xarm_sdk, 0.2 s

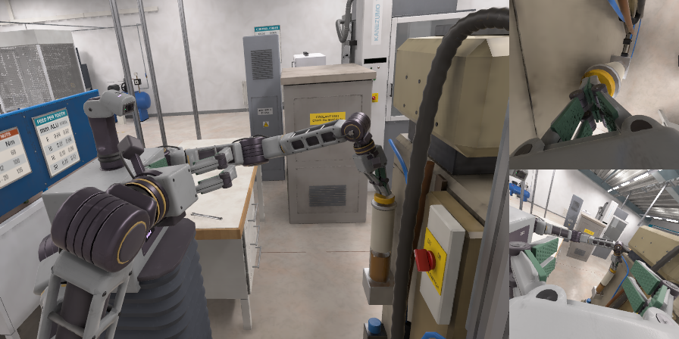R 360 -320 1535, 20 98 -7, 97 -19 16, 112. L 808 186 1246, 39 -2 -92, -85 -40 -35, 0. Camera 520 -847 1729, -11 93 -36, 99 9 -8
right.set_servo_cartesian([360.0, -320.0, 1535.5, 112.9, -79.9, 145.9])
right.set_gripper_position(849)
left.set_servo_cartesian([808.2, 186.3, 1246.1, -159.1, -9.8, -68.5])
left.set_gripper_position(0)

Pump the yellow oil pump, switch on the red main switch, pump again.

right.set_servo_cartesian([362.7, -319.2, 1535.2, 113.3, -79.9, 145.5])
left.set_servo_cartesian([809.1, 186.9, 1259.2, -160.5, -10.2, -68.0])
left.set_gripper_position(2)
